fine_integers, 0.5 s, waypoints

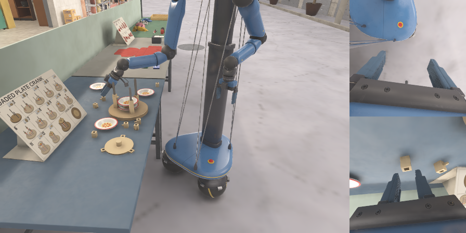R 569 -401 54, 53 -34 -78, 54 84 0, 35. L 115 216 62, 0 0 -100, 0 100 0, 94. Base. Camera 1274 859 681, -64 -58 -50, -68 73 1
56858,-40135,5417,6936,23791,-2439,3453,11454,21585,6247,5,-31414,7,9400,0,0,0

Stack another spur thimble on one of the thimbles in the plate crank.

56813,-40065,2384,6940,23807,-2439,3453,11464,21579,6248,6,-31414,7,9400,-3,-7,-1
